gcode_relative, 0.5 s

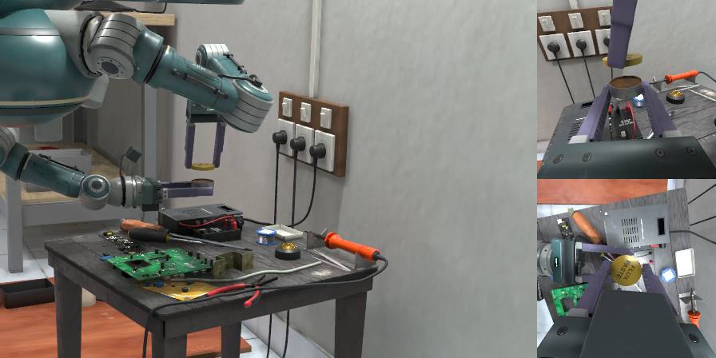R 362 -198 176, 22 18 -96, 65 -76 0, 49. L 361 -203 118, 65 -76 -1, -76 -65 0, 46. Camera -1234 -921 504, 92 33 -20, 34 -94 3

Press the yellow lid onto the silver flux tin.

T1 G91 G1 X-0.3 Y-0.3 Z-24.5 A0.0 B0.0 C0.0 S39.5
T2 G91 G1 X0.0 Y0.0 Z0.0 A0.0 B0.0 C0.0 S36.1
